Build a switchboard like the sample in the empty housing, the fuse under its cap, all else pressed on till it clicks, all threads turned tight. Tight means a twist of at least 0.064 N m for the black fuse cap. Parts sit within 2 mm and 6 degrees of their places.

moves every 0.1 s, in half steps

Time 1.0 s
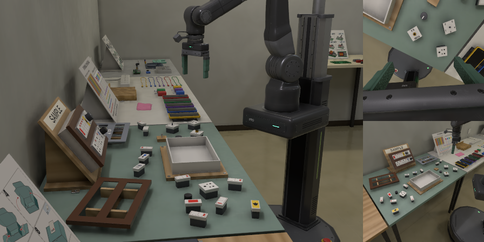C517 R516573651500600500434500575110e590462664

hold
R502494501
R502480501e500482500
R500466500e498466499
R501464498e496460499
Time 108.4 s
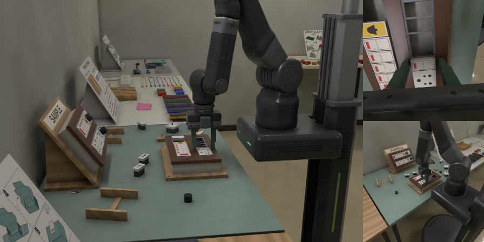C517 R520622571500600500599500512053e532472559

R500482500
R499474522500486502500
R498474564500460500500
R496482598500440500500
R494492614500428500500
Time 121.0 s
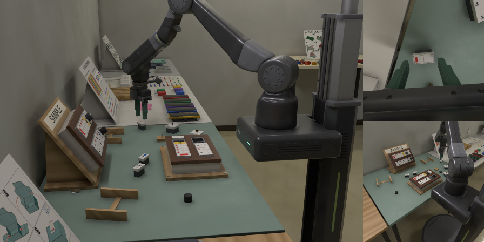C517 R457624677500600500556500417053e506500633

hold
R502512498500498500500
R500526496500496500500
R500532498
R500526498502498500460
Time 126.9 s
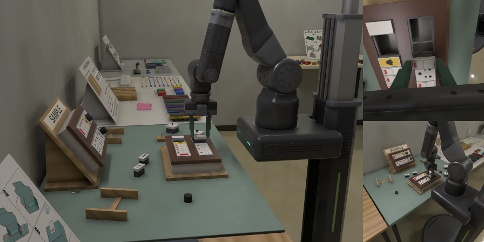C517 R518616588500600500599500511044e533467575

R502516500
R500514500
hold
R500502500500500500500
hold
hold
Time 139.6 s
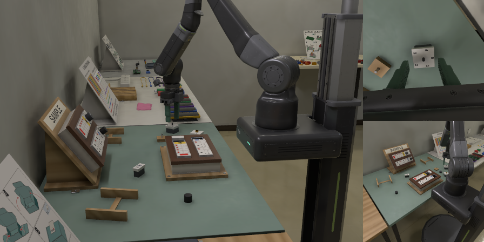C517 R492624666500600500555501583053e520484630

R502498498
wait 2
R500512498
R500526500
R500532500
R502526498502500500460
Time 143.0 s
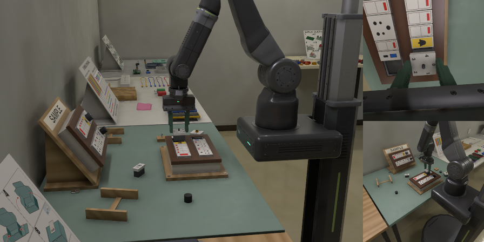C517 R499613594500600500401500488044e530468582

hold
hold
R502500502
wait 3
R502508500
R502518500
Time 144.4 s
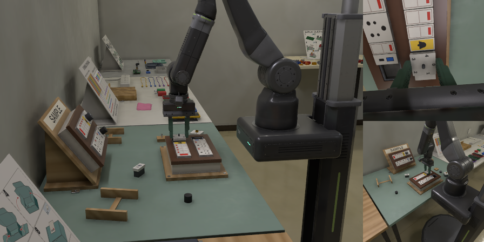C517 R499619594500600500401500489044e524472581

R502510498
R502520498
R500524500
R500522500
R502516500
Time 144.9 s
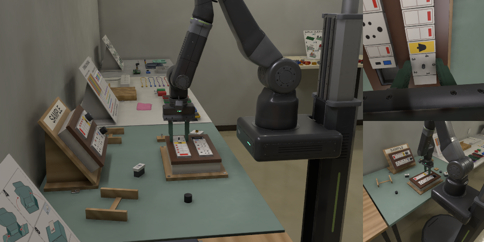C517 R499622594500600500401500489044e521474581

hold
R502506500
R502496500
R502494500
hold
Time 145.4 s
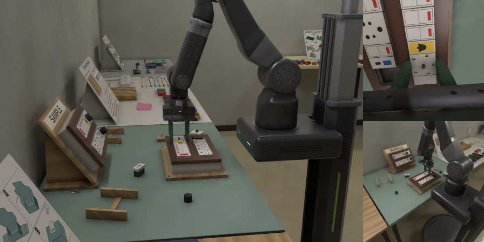C517 R499622594500600500401500489044e521474581

hold
R502494500500500500510
R502494500500500500509
hold
hold
R500494500
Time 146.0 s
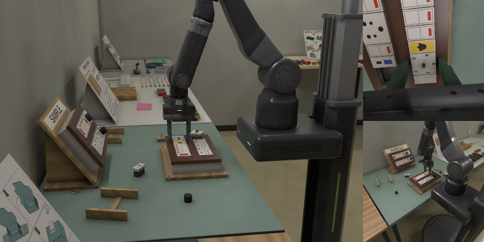C517 R499621594500600500401500489053e521474581

R500482500
R508474515500522500500
R519476543500560500500
R527484564500592500500
R529494574500606500500
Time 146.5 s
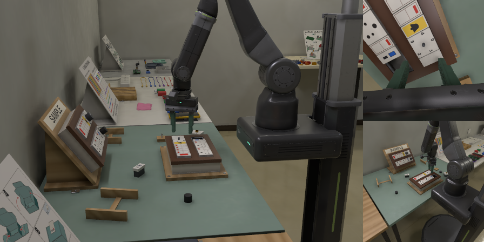C517 R503616604500600499407500537053e527470587

R531498576500610500500
R531500576502612500500
R531500576502612500500
R531500576500612498500
R533504580500612498500
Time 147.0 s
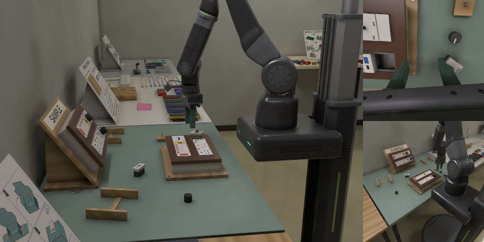C517 R511617624500600499485501599053e528469602

R534512587502612500500
R532524582502590500500
R526538568500556500500
R517536544500526500500
R508518519
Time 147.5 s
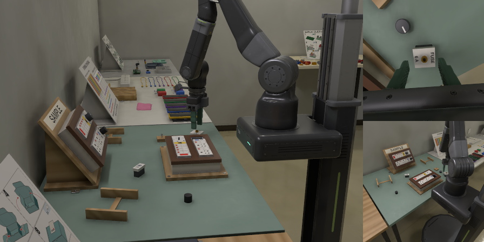C517 R517624642500600499542501591053e526475620

hold
R500498498502500500500
R502498498
hold
R500506498
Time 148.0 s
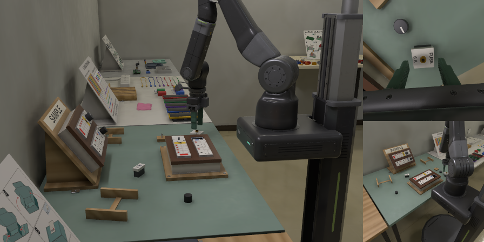C517 R517624642500600500542500591053e525476620

R500520498
R500530500
R500530500500502500500
R500522498500502500460
R502510498500500500460
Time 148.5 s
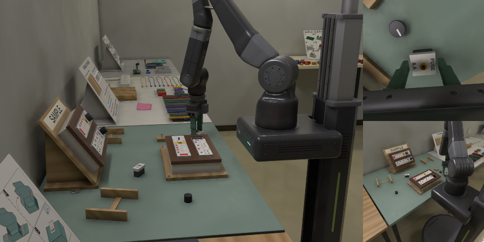C517 R517630642500600500543500591053e519481623

R502500498500500500460
R502498498500500500460
R500498498502500500490
R500498498502500500490
R502486498500500500490
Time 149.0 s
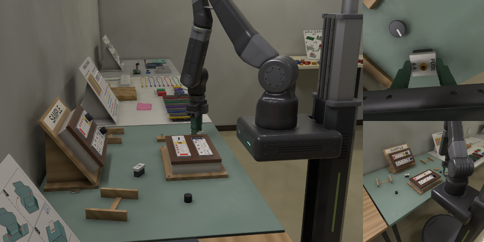C517 R517630642500600500542500591045e519481623

R502464500
R502436498500496500500
R503408494500492500500
R503410478500470500500
R501440456500434500500
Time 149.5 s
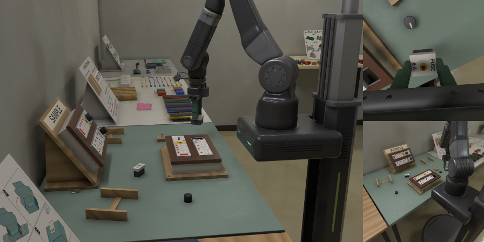C517 R517612639500600500527500596045e535468614

R499472439500406500500
R498490435500396500500
R500498436500396500500
R500500436498398500500
R502500436498398500500
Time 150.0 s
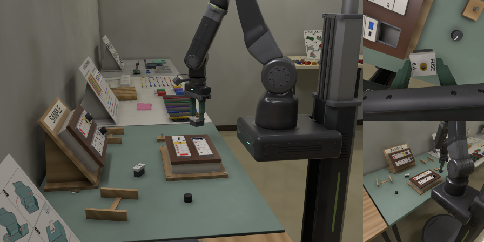C517 R517610622500600500437500578045e538464602

R502500436500396500500
R500500436500396500500
R500502436498398500500
R499508439498410500500
R501518446500434500500
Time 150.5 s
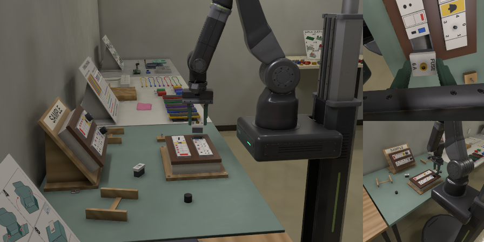C517 R516611605500600500400500500045e538464590

R501520462500462500500
R500512482498484502500
hold
hold
hold
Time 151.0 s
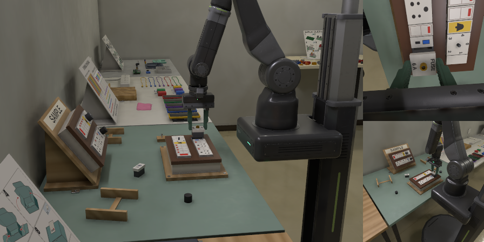C517 R516614602500600500401500488045e534465587

R502508500
R502518500
R502524498
R500520498
R502512500
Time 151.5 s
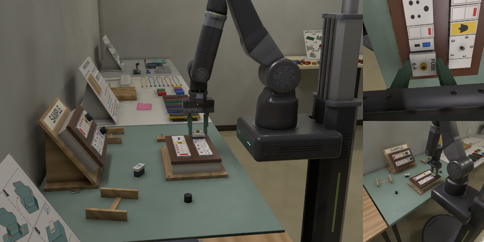C517 R516618601500600500401500488045e528469586

hold
R502500500
hold
R500500500
R500510500
R502520500
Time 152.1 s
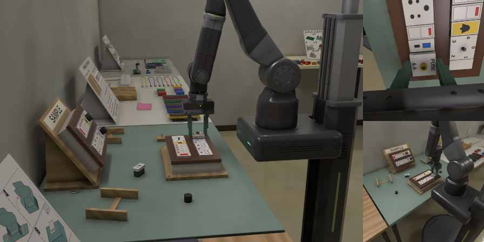C517 R516620602500600500401500488045e526470586

R502524500
R502522500
R500514500
R502512500500500500500
R502504500
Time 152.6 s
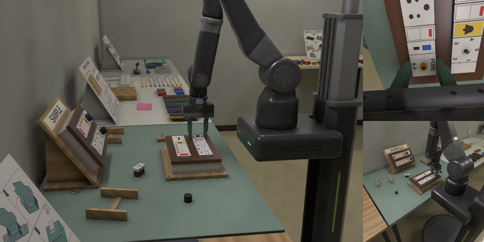C517 R516622601500600500401500488045e522473586

R502494500
hold
R502492500
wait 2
R502492500500500500510
R502492500500500500509
hold
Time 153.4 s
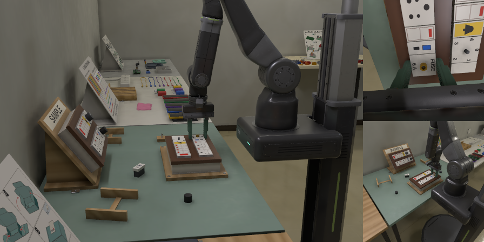C517 R516622601500600500401500488050e523473586

hold
hold
hold
R500494500
R500482500
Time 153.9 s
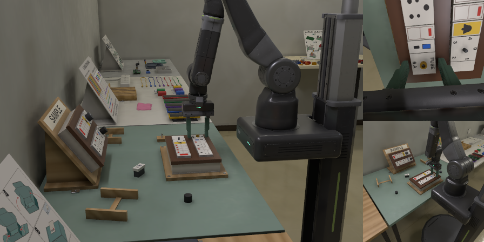C517 R516621602500600500401500488054e524472586

R491474521500500500495
R475476559
R458486594500500500491
R448496611
R448512613500500500496
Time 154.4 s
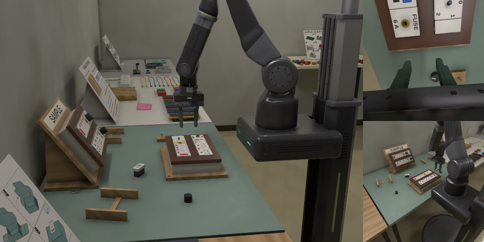C517 R507617622500600499401500488040e528469599

R451532609
R459546592
R472552563
R484542534
R494520513
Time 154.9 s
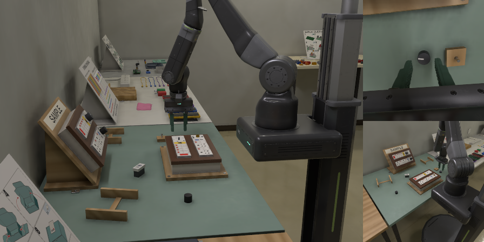C517 R498628640500600499401500488041e517481616

hold
hold
hold
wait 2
R502498496
hold
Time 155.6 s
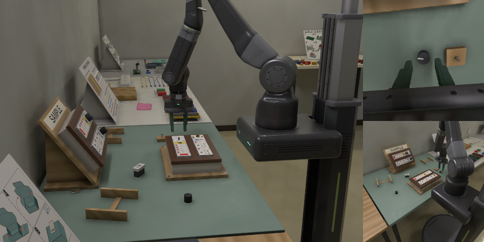C517 R499628639500600500401500488041e516481616

hold
hold
R502516500
R502534500
R500540500
R500532498500500500460
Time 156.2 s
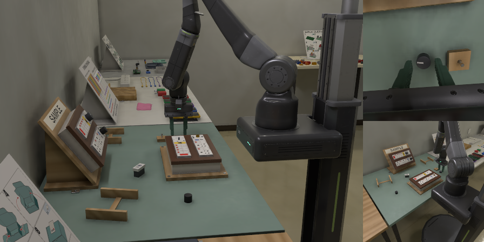C517 R498633640500600500401500488041e512486618

R502518498
hold
hold
hold
hold
R502496498
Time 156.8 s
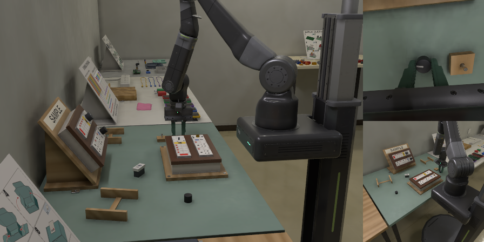C517 R498636640500600500401500488027e510488618

R502478498
R502452498
R502420498502502500500
R503402494500510500500
R501416476500544500500
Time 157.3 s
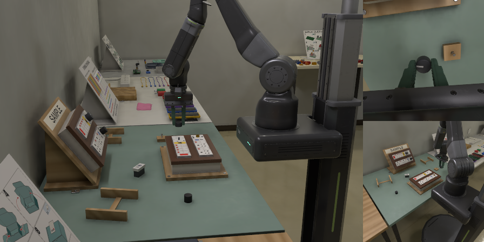C517 R499618639500600500400500495027e522476614

R501444458500580500500
R502474446500600500500
R503492444500604500500
R502500446500606500500
R501498446500608500500
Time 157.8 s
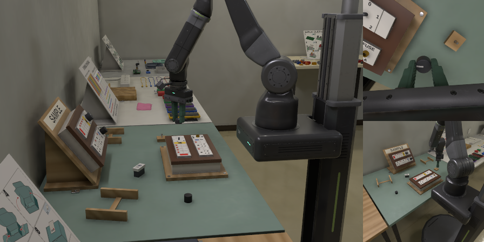C517 R499614625500600501436499577027e528470603

R502498446498608500500
R502500446498606500500
R502500446500606500500
R503498444500608500500
R503498444500608502500
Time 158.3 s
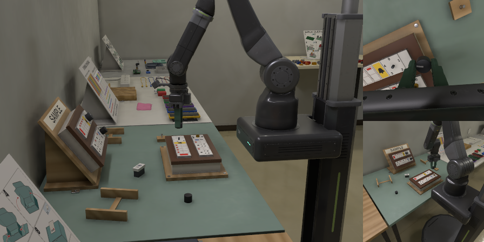C517 R499613612501600500520499598027e528469594

R502500446500606502500
R502500446500606500500
R502500446498604500500
R502502448498586502500
R504506454500560502500
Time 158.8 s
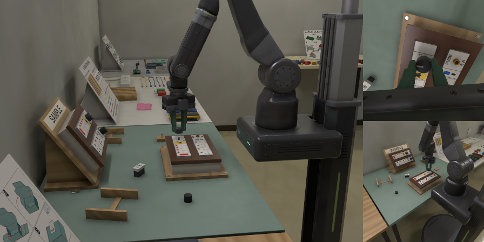C517 R499614597500600500590500544027e529469584

R501504472500532500500
hold
hold
hold
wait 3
R502500502
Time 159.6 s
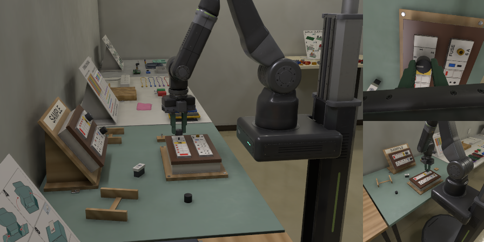C517 R499614594500600500595500531027e529469582

hold
hold
hold
R502508500
R502516500
R502518500
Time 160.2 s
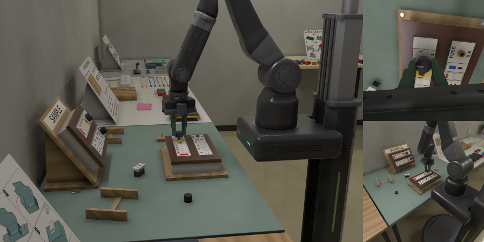C517 R499617594500600500595500531027e527470582

R502514500
R502508500
hold
hold
R502508500
R502516500
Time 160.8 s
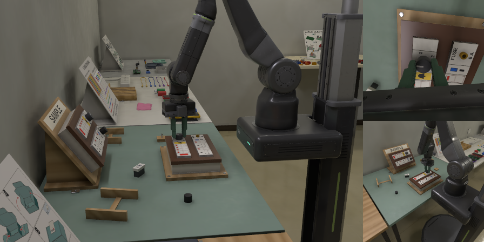C517 R499619594500600500595500531027e524472581

R502514500
R502512500500502500500
R502504500
R502496500
R502494500
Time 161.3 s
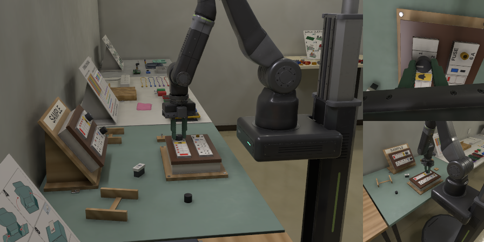C517 R499619594500600500595500530027e524472581

hold
hold
R502494500500500500510
R502494500500500500508
hold
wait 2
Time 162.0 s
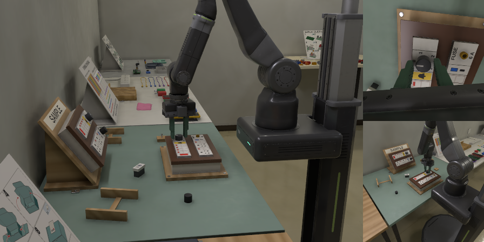C517 R499619594500600500595500530037e524472581

hold
R502490500
R502474500
R493470521500500500497
R479484556
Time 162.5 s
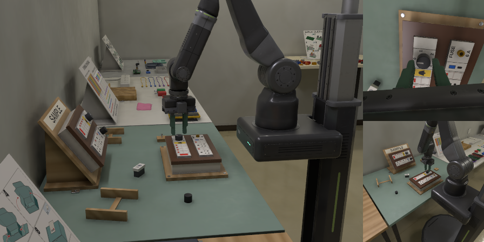C517 R499615594500600500595500530032e528469583

R467496587500500500495
R462500600
R461502604500500500496
R461504604
R462514600
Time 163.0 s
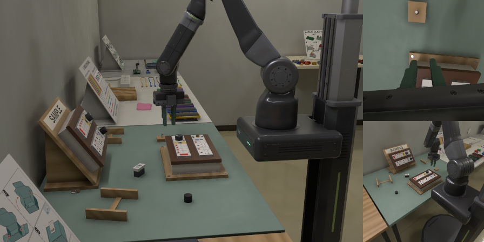C517 R490615618500600499595500530023e523473600

R462530594
R471542577
R480544552
R491532527502500500497
R497514510
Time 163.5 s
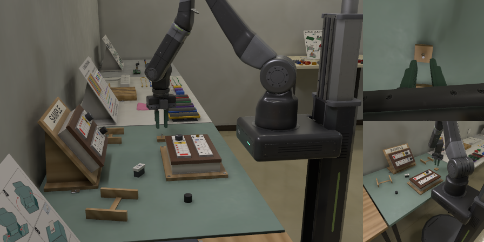C517 R481624639500600500595500530023e513483612

hold
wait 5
R502498498
hold
hold
R502512496
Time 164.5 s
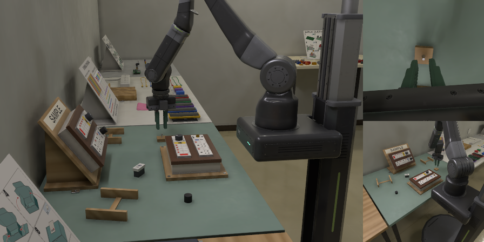C517 R481625639500600500595500530020e513483612

R502528496
R502534498
R502528500
R502516500
hold
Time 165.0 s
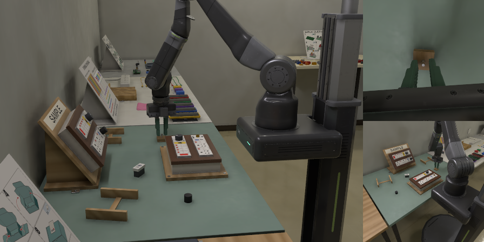C517 R481632639500600500595500530020e508488614

R502498498
R502498498500500500487
hold
hold
hold
hold
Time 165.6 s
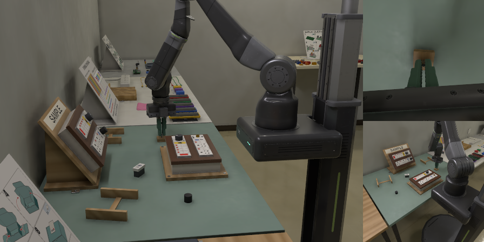C517 R481632639500600500595500530006e508488614

hold
R502490498
R502482498
R502472498
R502460498
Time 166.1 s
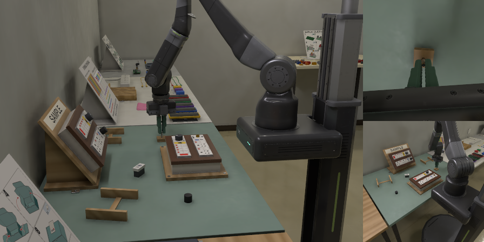C517 R481628639500600500595500530006e511486613

R504426497500496500500
R511400489500486500500
R534416466500450500500
R555452442500414500500
R567480428500394500500
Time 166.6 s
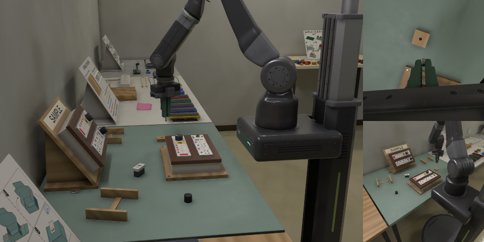C517 R488610632500600500579500561006e526471605

R569494426500388500500
R571498426500388500500
R571500426500388498500
R573500426500388498500
R571502428498392500500
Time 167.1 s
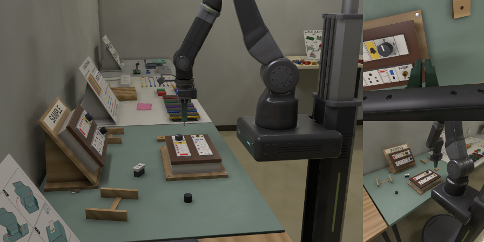C517 R504609614500600501498499600006e535465594

R562508437498414500500
R548514449500440500500
R528512471500468500500
hold
hold
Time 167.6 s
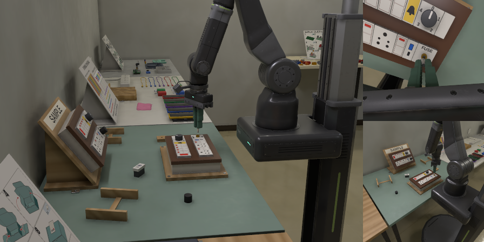C517 R517612601500600501443499582006e537464587

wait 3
R500500500
hold
R500500500
hold
hold
R502508500
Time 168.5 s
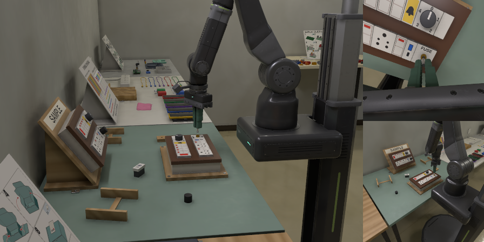C517 R516612602500600500443500582006e537464587

R502514500
R500516500
R500512500
R502508500
hold
